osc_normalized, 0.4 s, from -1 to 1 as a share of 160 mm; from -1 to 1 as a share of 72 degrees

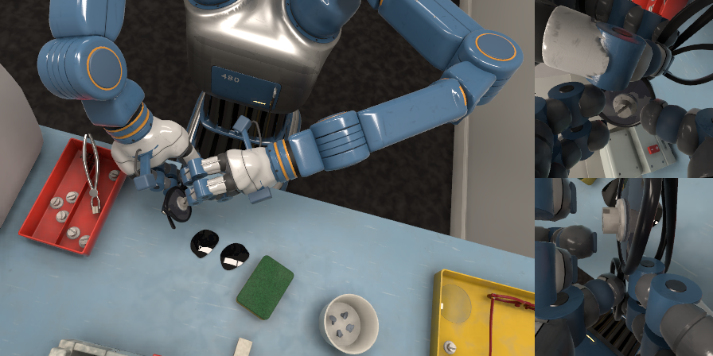R 567 -37 141, 13 48 -86, 42 -82 -40, 0, tips 0 -11 115, 15 9 120, -16 8 120. L 587 6 165, 46 -81 -36, -22 29 -93, 22, tips 0 23 108, 15 -21 109, -16 -22 109. Camera 774 71 719, -39 5 -92, -22 96 14

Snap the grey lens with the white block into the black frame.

[0.000, 0.000, 0.000, 0.000, 0.000, 0.000, 0.99, 0.000, 0.000, 0.000, 0.000, 0.000, 0.000, 0.000, 0.000, 0.000, -0.132, 0.177, 0.138, 0.000, 0.000, 0.000, 0.62, 0.000, 0.000, 0.000, 0.000, 0.000, 0.000, 0.000, 0.000, 0.000]
